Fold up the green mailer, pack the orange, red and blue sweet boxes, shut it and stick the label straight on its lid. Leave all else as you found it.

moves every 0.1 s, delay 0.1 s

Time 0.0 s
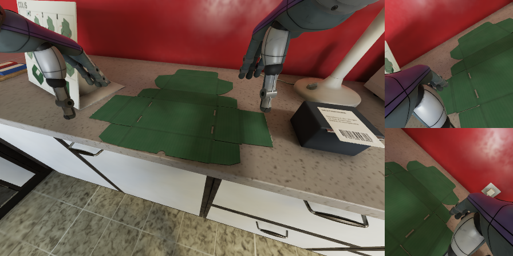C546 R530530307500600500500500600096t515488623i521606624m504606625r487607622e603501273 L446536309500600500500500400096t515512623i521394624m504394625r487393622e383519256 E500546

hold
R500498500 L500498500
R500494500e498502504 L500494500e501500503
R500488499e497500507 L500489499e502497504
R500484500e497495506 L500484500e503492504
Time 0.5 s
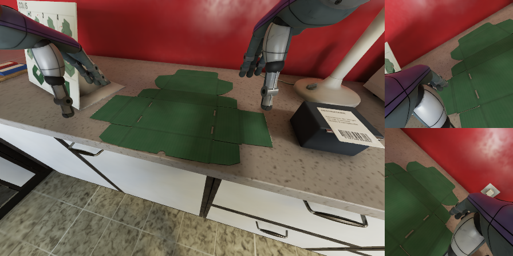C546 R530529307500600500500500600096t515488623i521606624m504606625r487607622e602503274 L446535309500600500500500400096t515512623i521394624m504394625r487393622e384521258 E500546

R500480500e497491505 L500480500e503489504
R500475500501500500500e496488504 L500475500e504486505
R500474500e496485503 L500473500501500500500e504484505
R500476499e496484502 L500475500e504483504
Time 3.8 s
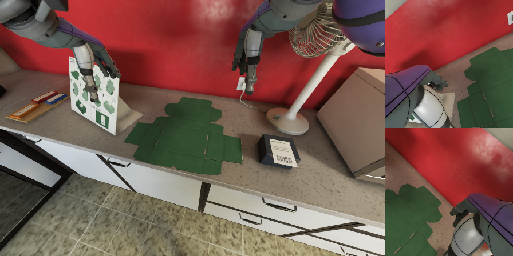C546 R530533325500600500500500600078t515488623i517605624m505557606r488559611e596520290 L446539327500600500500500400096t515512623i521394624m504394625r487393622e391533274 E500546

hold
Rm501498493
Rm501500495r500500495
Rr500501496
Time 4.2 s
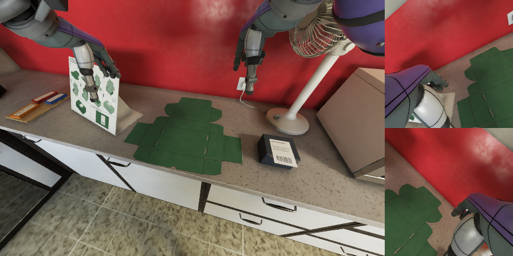C546 R530533325500600500500500600072t515488623i515605624m506544578r490539570e596520290 L446539327500600500500500400096t515512623i521394624m504394625r487393622e391533274 E500546

Rm500500498
hold
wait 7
R501501501i500498501 L500501501
R504507505500499500500t500506502i500488502e506500496 L499505504e499499497
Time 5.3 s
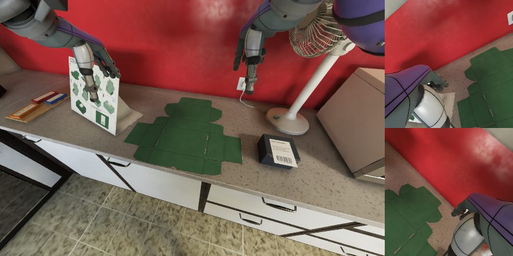C546 R530533325500600500500500600072t515488623i515605624m506544574r490540566e596520290 L446539327500600500500500400096t515512623i521394624m504394625r487393622e391533274 E500546

R507514511499498500500t500511501i500483499e511500491 L498511508499501500500e496498495
R512522518498497500500t500511501i500487496e516500487 L497518513498502500500e497502496
R515529523498496500500t500510499i500493493e516508487 L497525517498503500500e499508498
R518533527498495500500t500509495i500496493e513516490 L496529521498503501500
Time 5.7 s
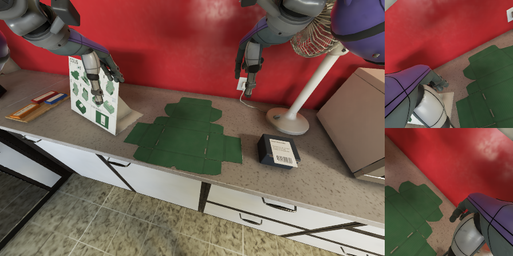C546 R535542332501600498495502600049t515501624i515586621m506544574r490540566e602522285 L445546332500600498497498400096t515512623i521394624m504394625r487393622e389535272 E500546

R518534528498495500500t500508494i500499499 L495531523497503501500
R519536529498495500500t500509501i501491498m500500499r500500498 L495534523497503500500
R518535528498495500500t500497503i500500498m499500500r500500499 L496532523498503500500
R519537528497495499500t500499498i500502498m500500501r500500501 L496533523498503500500
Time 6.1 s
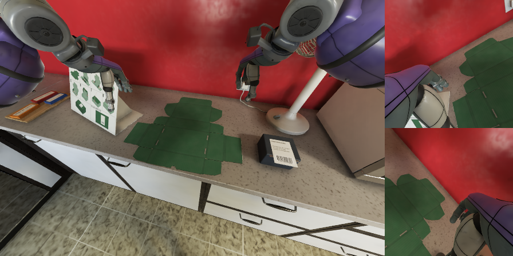C546 R543557344501600494487507599037t515509623i516580617m506544574r490540565e605530283 L443560342499600493493493401096t515512623i521394624m504394625r487393622e391540273 E500546

R519536528498495499500t500503495i500501500m500500501r500500501 L496532523498503500500
R518536528498495500500t500513496i501491499m500500497r500501498 L495533523498503500500
R517535528498495500500t500500496i500501500m500500499r500501500 L495532523498503500500
R517535527498495500500t500501500i500498500m500500499r500500499 L496530521498503500500
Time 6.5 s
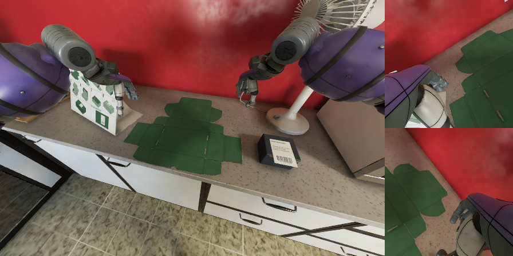C546 R550571355503599490481511598030t515515619i516578616m506544573r490541565e605535283 L441573351499599490489490401096t515512623i521394624m504394625r487393622e393545275 E500546

R516532525498496500500t499494497i499506500m500500502r500499501 L496526519498503501500
R513525520499497500500 L497520514499502501500
R509517514500498499500t500497498r500500501 L498514510499501500500
R504509507 L499508505
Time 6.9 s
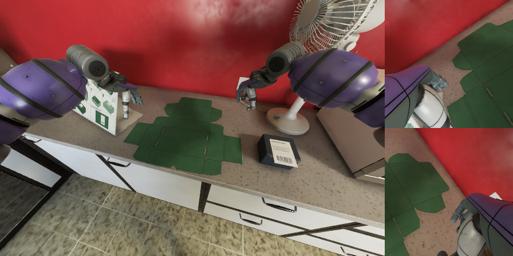C546 R556583365503599487475514596038t515510615i515584616m506544574r490540566e602540285 L439583358498599487485486402096t515512623i521394624m504394625r487393622e397549278 E500546

R501502502500499500500
R500500500
hold
hold
B498503497
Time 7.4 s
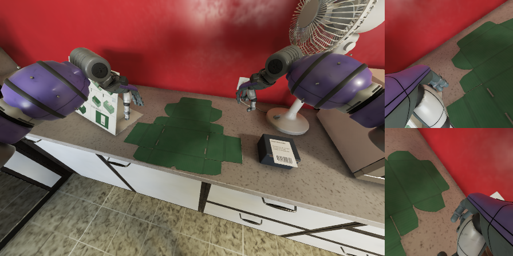C546 R557585366504599487474514596039t515510615i515584616m506544574r490540566e601541286 L439584359498599486485486402096t515512623i521394624m504394625r487393622e398549279 E500546

B496509492
B493516486
B490522481
B487526477
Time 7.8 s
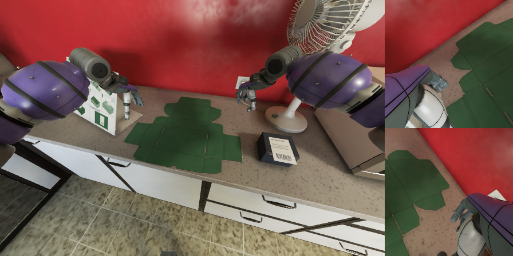C546 R557585366504599487474514596039t515510615i515584616m506544574r490540566e600541284 L439584359498599486485486402096t515512623i521394624m504394625r487393622e397549279 E500546

B486530473
B485533471
B484535470
B484536469
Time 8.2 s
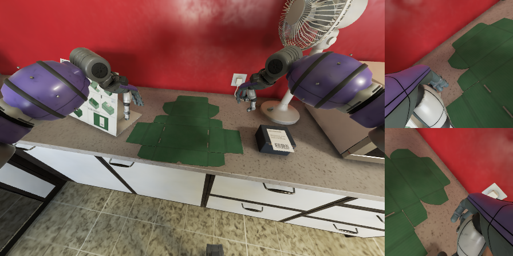C546 R557585366504599487474514596039t515510615i515584616m506544574r490540566e601541286 L439584359498599486485486402096t515512623i521394624m504394625r487393622e398549279 E500546

B485535469
B485532471
B487528474
B489525478
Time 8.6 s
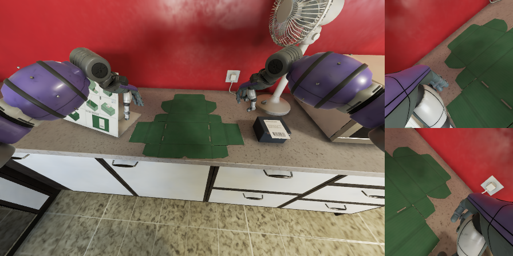C546 R557585366504599487474514596039t515510615i515584616m506544574r490540566e600541284 L439584359498599486485486402096t515512623i521394624m504394625r487393622e397549280 E500546

B491519483
B493514487
B496508493
hold
